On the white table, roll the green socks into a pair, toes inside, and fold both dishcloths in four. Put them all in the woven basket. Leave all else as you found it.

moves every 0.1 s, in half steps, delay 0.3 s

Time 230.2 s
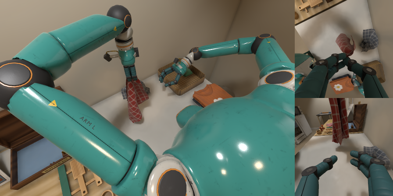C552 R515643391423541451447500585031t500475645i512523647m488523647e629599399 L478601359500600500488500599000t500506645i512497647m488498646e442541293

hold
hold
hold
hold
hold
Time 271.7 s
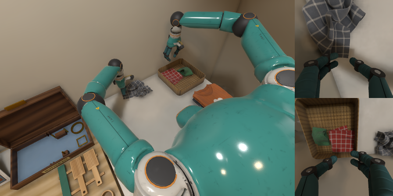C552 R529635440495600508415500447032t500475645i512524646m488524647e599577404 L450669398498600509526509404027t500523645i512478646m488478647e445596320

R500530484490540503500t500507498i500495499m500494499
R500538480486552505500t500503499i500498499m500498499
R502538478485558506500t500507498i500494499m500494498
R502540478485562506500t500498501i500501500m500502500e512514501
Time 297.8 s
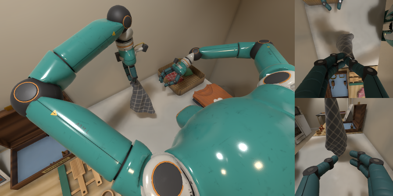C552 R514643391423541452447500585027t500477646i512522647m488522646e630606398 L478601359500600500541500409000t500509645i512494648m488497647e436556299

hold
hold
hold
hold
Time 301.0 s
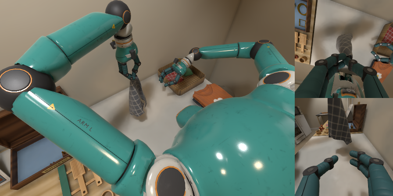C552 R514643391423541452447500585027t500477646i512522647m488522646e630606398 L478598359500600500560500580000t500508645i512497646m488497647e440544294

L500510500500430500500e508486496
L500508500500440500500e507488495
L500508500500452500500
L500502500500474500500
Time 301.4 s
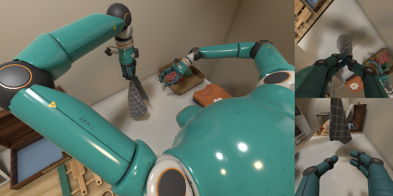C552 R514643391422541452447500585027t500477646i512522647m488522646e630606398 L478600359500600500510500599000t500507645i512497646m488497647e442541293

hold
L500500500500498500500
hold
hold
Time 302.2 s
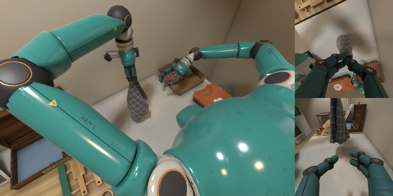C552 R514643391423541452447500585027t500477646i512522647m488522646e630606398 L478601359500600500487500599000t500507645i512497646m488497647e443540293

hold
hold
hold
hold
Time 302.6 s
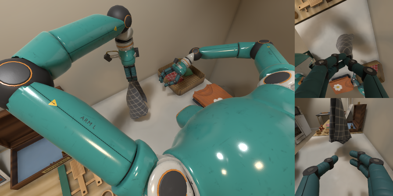C552 R514643391423541452447500585027t500477646i512522647m488522646e630606398 L478601359500600500487500599000t500507645i512497646m488497647e443540293

hold
hold
hold
hold
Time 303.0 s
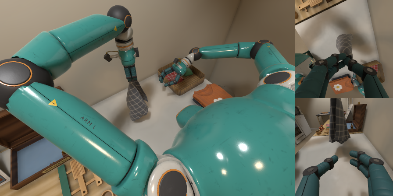C552 R514643391422541452447500585027t500477646i512522647m488522646e630606398 L478601359500600500487500599000t500507645i512497646m488497647e443540293

hold
hold
hold
hold
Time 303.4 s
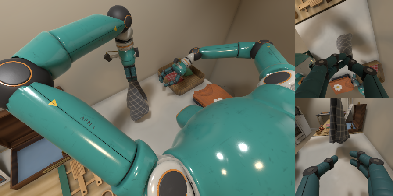C552 R514643391423541452447500585027t500477646i512522647m488522646e630606398 L478601359500600500487500599000t500507645i512497646m488497647e443540293

hold
hold
hold
hold
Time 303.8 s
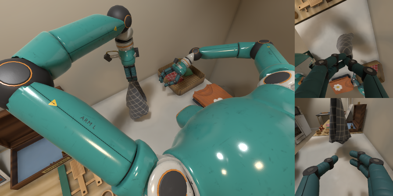C552 R514643391423541452447500585027t500477646i512522647m488522646e630606398 L478601359500600500487500599000t500507645i512497646m488497647e443540293

hold
hold
hold
hold
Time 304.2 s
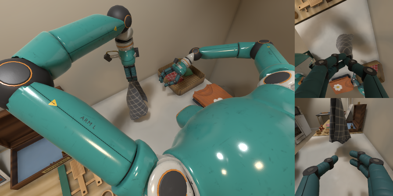C552 R514643391423541452447500585027t500477646i512522647m488522646e630606398 L478601359500600500487500599000t500507645i512497646m488497647e443540293

hold
hold
hold
hold
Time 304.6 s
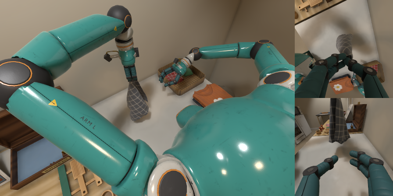C552 R514643391423541452447500585027t500477646i512522647m488522646e630606398 L478601359500600500487500599000t500507645i512497646m488497647e443540293

hold
hold
hold
hold
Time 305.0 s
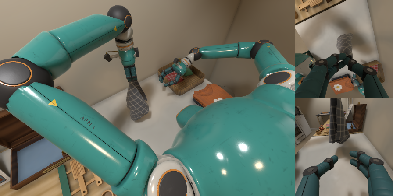C552 R514643391423541452447500585027t500477646i512522647m488522646e630606398 L478601359500600500487500599000t500507645i512497646m488497647e443540293

hold
hold
hold
hold
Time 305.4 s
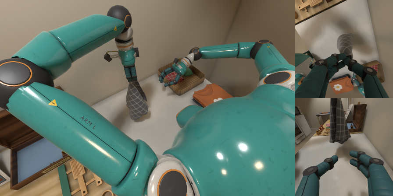C552 R514643391423541452447500585027t500477646i512522647m488522646e630606398 L478601359500600500487500599000t500507645i512497646m488497647e443540293

hold
hold
hold
hold
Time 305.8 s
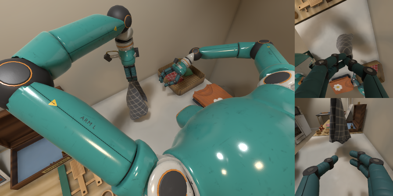C552 R514643391422541452447500585027t500477646i512522647m488522646e630606398 L478601359500600500487500599000t500507645i512497646m488497647e443540293

R467496474501506498500t500494500i500506500m500506500 L500500500500482500500
R434494448502514497500 L500500500500462500500
R421492436502516497500m500505500e446468524 L498500499500452500500
R427492440502514497500 L498500499500446500500
R459494465502508497500 L500500500500444500500
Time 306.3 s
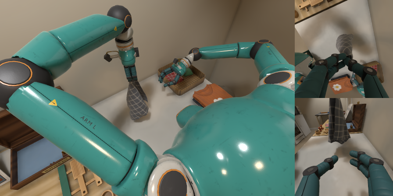C552 R509643387421542454450500587032t500475646i512524647m488524647e626605399 L478601359500600500478500598000t500507645i512497646m488498647e443539293

R487496490501504498500 L502498501500444500500e514482498
L502500501500444500500
L502500501500444500500
L498502499500452500500
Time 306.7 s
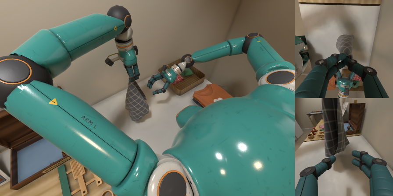C552 R497642378419544462457500590039t500471646i512528647m488528647e617598403 L478601359500600500441500581000t500507645i512497646m488498647e445537292

L500500500500462500500
R500500500 L500498500500478500500
hold
L500500500
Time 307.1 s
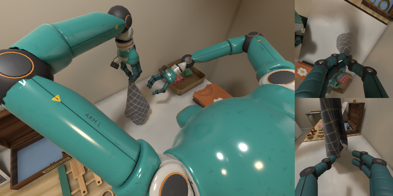C552 R497642378419544462458500591039t500471646i512528647m488528647e617598403 L478601359500600501415499552000t500507645i512497646m488498647e446535292

hold
hold
hold
hold
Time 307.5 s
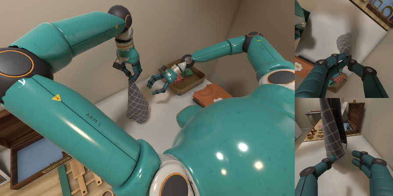C552 R497642378419544462458500591039t500471646i512528647m488528647e617598403 L478601359500600501412499547000t500507645i512497646m488498647e446534292

hold
hold
hold
hold
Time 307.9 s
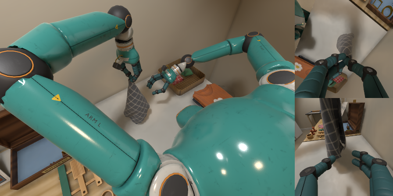C552 R497642378419544462458500591039t500471646i512528647m488528647e617598403 L478601359500600501412499547000t500507645i512497646m488498647e446534291

hold
hold
hold
hold
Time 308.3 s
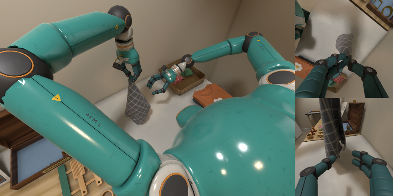C552 R497642378419544462458500591039t500471646i512528647m488528647e617598403 L478601359500600501412499547000t500507645i512497646m488498647e446534292

hold
hold
hold
hold
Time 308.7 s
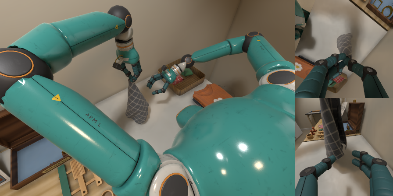C552 R497642378419544462458500591039t500471646i512528647m488528647e617598403 L478601359500600501412499547000t500507645i512497646m488498647e446534292

hold
hold
hold
hold
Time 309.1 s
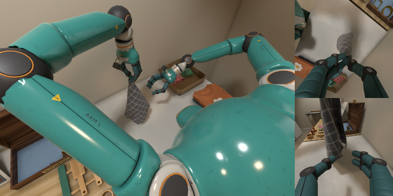C552 R497642378419544462458500591039t500471646i512528647m488528647e617598403 L478601359500600501412499547000t500507645i512497646m488498647e446534292

hold
hold
hold
hold
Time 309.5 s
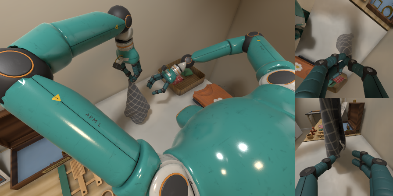C552 R497642378419544462458500591039t500471646i512528647m488528647e617598403 L478601359500600501412499547000t500507645i512497646m488498647e446534292

hold
hold
hold
hold
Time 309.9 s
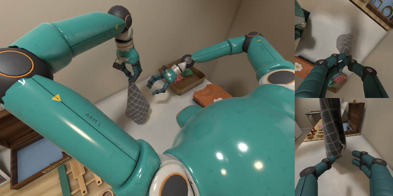C552 R497642378419544462458500591039t500471646i512528647m488528647e617598403 L478601359500600501412499547000t500507645i512497646m488498647e446534292

hold
hold
hold
hold
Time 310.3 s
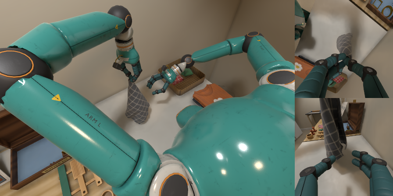C552 R497642378419544462458500591039t500471646i512528647m488528647e617598403 L478601359500600501412499547000t500507645i512497646m488498647e446534292

hold
hold
hold
hold
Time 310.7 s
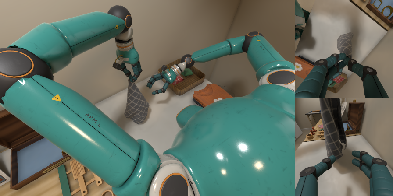C552 R497642378419544462458500591039t500471646i512528647m488528647e617598403 L478601359500600501412499547000t500507645i512497646m488498647e446534292

hold
hold
hold
hold
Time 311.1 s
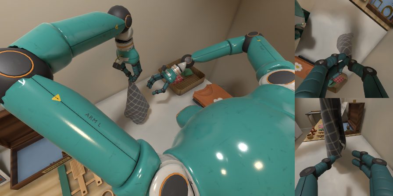C552 R497642378419544462458500591039t500471646i512528647m488528647e617598403 L478601359500600501412499547000t500507645i512497646m488498647e446534292

hold
hold
hold
hold
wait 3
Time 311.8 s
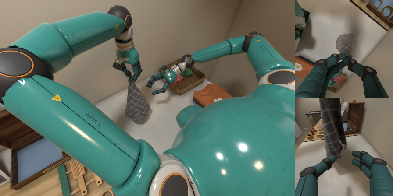C552 R497642378419544462458500591039t500471646i512528647m488528647e617598403 L478601359500600501412499547000t500507645i512497646m488498647e446534292

hold
hold
hold
hold
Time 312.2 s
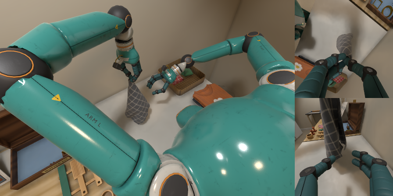C552 R497642378419544462458500591039t500471646i512528647m488528647e617598403 L478601359500600501412499547000t500507645i512497646m488498647e446534292

hold
hold
hold
R487500500500496500500t500506500i500494500m500495500
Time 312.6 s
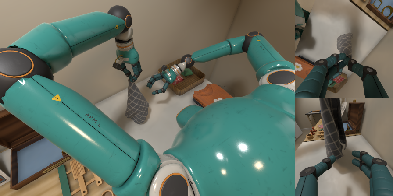C552 R497642378419544462458500591039t500471646i512528647m488528647e617598403 L478601359500600501412499547000t500507645i512497646m488498647e446534292

R473502502500492500500
R466504501500490500500
R464504500500488500500t500505500i500495500m500495500
R464502500500488500500t500503499i500498499m500499499
R466504498500488500500t500507498i500495499m500495499
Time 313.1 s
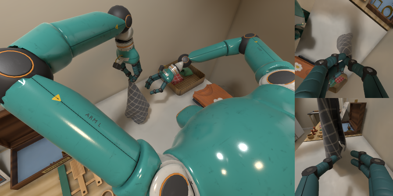C552 R492642378421544458453500588029t500477646i512523647m488523646e612601403 L478601359500600500412499547000t500507645i512497646m488498647e446534292

R467504494500492500500t500502500i500498500m500499500
R469506491t500505499i500496499m500496500
R473506489500500500500t500498501i500500501m500499501
R477506487i500501500
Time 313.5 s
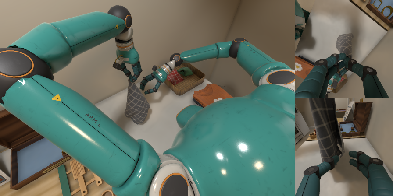C552 R485643377425544451446500584020t500482645i512519646m488520646e603606403 L478601359500600500412499547000t500507645i512497646m488498647e446534292

R480506487
R483506489500500500500
R491504493t500499500
hold
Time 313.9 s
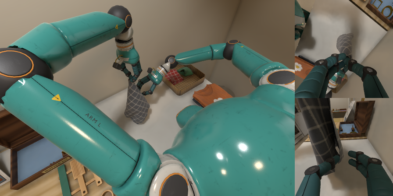C552 R479644375425544451446500584021t500481645i512519646m488519647e597607403 L478601359500600501412499547000t500507645i512497646m488498647e446534292

R500500500
hold
hold
hold
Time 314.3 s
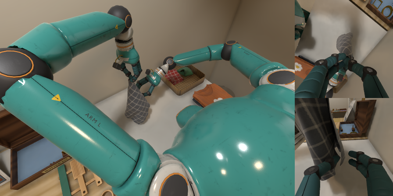C552 R478645374425544451446500584022t500480645i512519646m488519647e596607403 L478601359500600501412499547000t500507645i512497646m488498647e446534292

hold
hold
hold
hold
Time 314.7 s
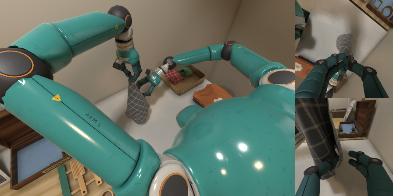C552 R478645374425544451446500584022t500480645i512519646m488519647e596607403 L478601359500600501412499547000t500507645i512497646m488498647e446534292

hold
hold
hold
hold
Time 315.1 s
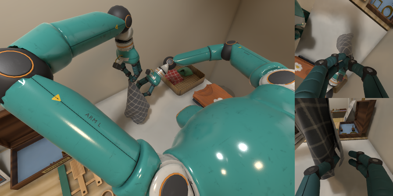C552 R478645374425544451446500584022t500480645i512519646m488519647e596607403 L478601359500600501412499547000t500507645i512497646m488498647e446534292

hold
hold
hold
hold
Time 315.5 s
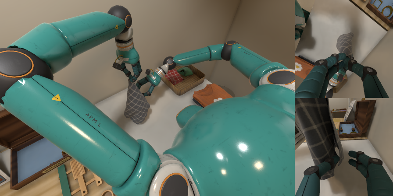C552 R478645374425544451446500584022t500480645i512519646m488519647e596607403 L478601359500600501412499547000t500507645i512497646m488498647e446534292

hold
hold
hold
hold
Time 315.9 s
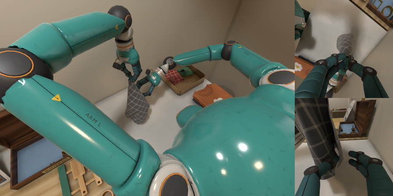C552 R478645374425544451446500584022t500480645i512519646m488519647e596607403 L478601359500600501412499547000t500507645i512497646m488498647e446534292

hold
hold
hold
hold
hold
